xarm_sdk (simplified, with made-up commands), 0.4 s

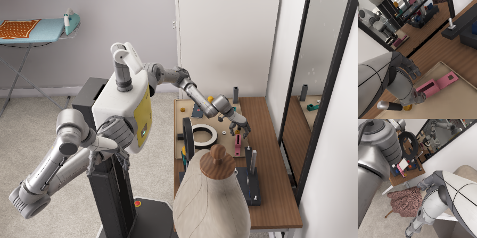R 130 -427 571, -3 -23 -97, 76 63 -17, 104, tips 9 -10 133, 25 112 135, 7 113 135, -11 113 131. L 533 341 83, 0 0 -100, -100 -7 0, 44, tips 14 -21 134, 26 -81 135, 7 -81 135, -11 -44 71. Base. Camera 588 -1190 1515, -19 73 -65, 98 22 -4
right.set_servo_cartesian([129.6, -426.6, 570.6, -169.9, 8.6, 131.4])
right.set_gripper_position(850)
right.move_thumb(8.8, -10.0, 133.0)
right.move_index(24.9, 112.3, 134.9)
right.move_middle(6.5, 112.7, 135.3)
right.move_ring(-11.4, 113.1, 131.3)
left.set_servo_cartesian([533.5, 340.8, 82.6, 180.0, -0.2, -86.1])
left.set_gripper_position(361)
left.move_thumb(13.7, -20.7, 133.8)
left.move_index(25.7, -81.2, 135.5)
left.move_middle(7.1, -80.7, 135.1)
left.move_ring(-10.9, -43.8, 71.5)
base.move(0.0, 0.0, 0.0)

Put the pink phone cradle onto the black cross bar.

right.set_servo_cartesian([129.6, -426.6, 570.6, -169.9, 8.5, 131.4])
right.move_thumb(8.8, -9.9, 133.1)
right.move_index(24.9, 112.2, 134.9)
right.move_middle(6.5, 112.7, 135.4)
right.move_ring(-11.4, 113.0, 131.4)
left.set_servo_cartesian([534.6, 331.0, 61.9, 180.0, -0.2, -86.1])
left.set_gripper_position(359)
left.move_thumb(13.5, -20.6, 133.8)
left.move_index(25.6, -80.4, 135.6)
left.move_middle(7.1, -80.8, 135.2)
base.move(0.0, 0.1, 0.0)
